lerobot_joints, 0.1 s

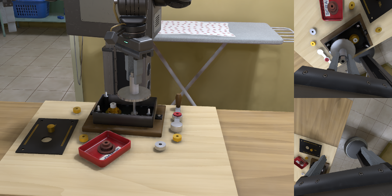R joints 144 23 -126 114 -59 40 -136, 457 -192 1138, 1 1 -100, -73 -68 -1, 110. L joints 122 27 -118 107 -70 23 129, 511 217 1027, 0 0 -100, -61 -79 0, 25. Torso joints 710. Base. Camera 1326 458 1390, -87 -22 -45, -25 97 1
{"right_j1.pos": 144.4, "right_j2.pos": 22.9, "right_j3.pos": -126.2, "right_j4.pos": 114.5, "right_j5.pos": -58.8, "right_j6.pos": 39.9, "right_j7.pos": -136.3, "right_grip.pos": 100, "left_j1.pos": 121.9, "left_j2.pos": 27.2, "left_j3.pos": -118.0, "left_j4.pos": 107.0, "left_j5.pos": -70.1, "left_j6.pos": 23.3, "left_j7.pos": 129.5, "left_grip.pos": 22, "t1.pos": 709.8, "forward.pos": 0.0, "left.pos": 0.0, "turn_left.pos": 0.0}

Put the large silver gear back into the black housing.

{"right_j1.pos": 144.4, "right_j2.pos": 23.0, "right_j3.pos": -126.1, "right_j4.pos": 114.6, "right_j5.pos": -58.8, "right_j6.pos": 39.8, "right_j7.pos": -136.2, "right_grip.pos": 100, "left_j1.pos": 119.9, "left_j2.pos": 27.4, "left_j3.pos": -118.2, "left_j4.pos": 107.4, "left_j5.pos": -69.3, "left_j6.pos": 21.1, "left_j7.pos": 129.8, "left_grip.pos": 0, "t1.pos": 709.9, "forward.pos": 0.2, "left.pos": 0.0, "turn_left.pos": 0.0}
